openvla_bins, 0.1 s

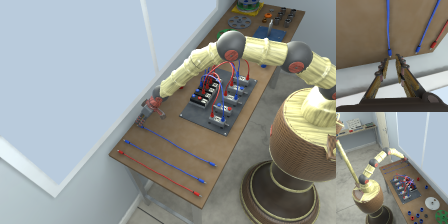R -152 50 1398, -42 49 76, -50 57 -65, 23. Base. Camera 2012, -11 -62 -78

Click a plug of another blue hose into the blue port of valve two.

128 132 133 128 128 128 45 128 128 128
